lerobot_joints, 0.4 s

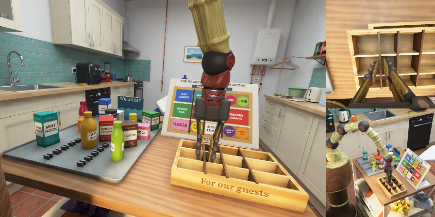R joints 41 37 29 83 0 30 139, 493 -397 50, 0 0 -100, 1 -100 0, 20. Torso joints 361. Base. Camera 39 -360 288, 95 22 -22, 24 -97 7
{"j1.pos": 40.7, "j2.pos": 37.2, "j3.pos": 28.6, "j4.pos": 83.5, "j5.pos": -0.2, "j6.pos": 30.3, "j7.pos": 138.9, "grip.pos": 15, "t1.pos": 361.5, "forward.pos": 0.0, "left.pos": 0.0, "turn_left.pos": 0.0}

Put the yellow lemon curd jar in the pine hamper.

{"j1.pos": 39.7, "j2.pos": 34.0, "j3.pos": 27.7, "j4.pos": 85.0, "j5.pos": -0.3, "j6.pos": 32.9, "j7.pos": 139.4, "grip.pos": 15, "t1.pos": 361.5, "forward.pos": 0.1, "left.pos": -0.1, "turn_left.pos": 0.0}
